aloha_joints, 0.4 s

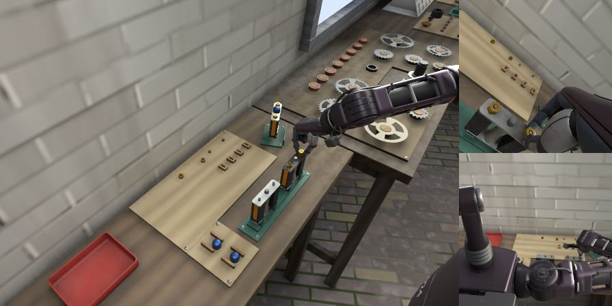R joints 108 82 -123 127 48 -56 65, 436 -300 971, 1 0 -100, 100 -8 1, 3, tips 13 29 105, 14 50 106, 6 38 58, -9 35 52, -18 34 47. Torso joints 694. Base. Camera 223 276 1536, 44 -56 -70, -79 -62 1
[1.888, 1.424, -2.140, 2.224, 0.846, -0.981, 1.131, 0.04, 0.013, 0.029, 0.105, 0.014, 0.050, 0.106, 0.006, 0.038, 0.058, -0.009, 0.035, 0.052, -0.018, 0.034, 0.047, 0.694, 0.000, 0.000, 0.000]

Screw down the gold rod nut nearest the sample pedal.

[1.888, 1.424, -2.140, 2.224, 0.846, -0.981, 1.132, 0.11, 0.007, 0.025, 0.105, 0.018, 0.054, 0.106, 0.006, 0.038, 0.057, -0.009, 0.034, 0.052, -0.017, 0.034, 0.047, 0.694, 0.000, 0.000, 0.000]
